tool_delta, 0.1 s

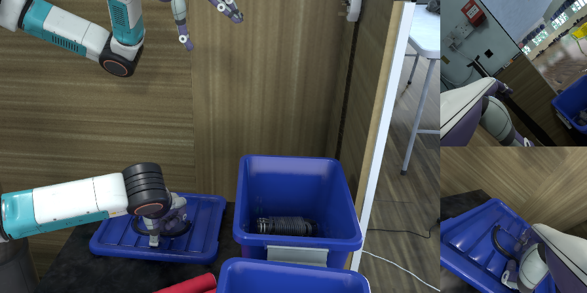R -130 595 677, 0 100 0, 13 0 99, 7, tips 17 29 104, 18 66 105, 6 36 87, -9 32 78, -18 32 70. L -17 212 849, 49 87 -7, -86 49 12, 93, tips 15 10 122, 21 -103 119, 4 -105 123, -13 -106 119, -28 -102 98. Camera 606, 0 49 87, 100 0 0

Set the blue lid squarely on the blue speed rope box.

R500500506500500500501t500500500i500500500m501500500r500500499l501500500 L500500500
